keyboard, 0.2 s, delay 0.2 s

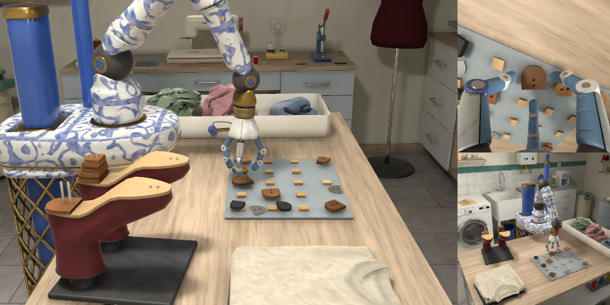R 24 576 1389, -6 100 -2, 16 3 99, 62, tips 0 -39 146, 34 20 147, -34 19 146. Base. Camera 637, -1 36 93, 100 2 0

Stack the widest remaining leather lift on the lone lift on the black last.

> f3
